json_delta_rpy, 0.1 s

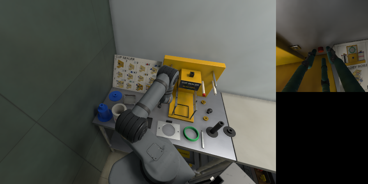R 513 -415 26, 56 -45 -70, 27 89 -36, 40. Base. Head -31 48. Camera 7 129 855, 57 -34 -75, -51 -86 0

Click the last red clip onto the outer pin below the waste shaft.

{"arm": {"grip": 0.16}}
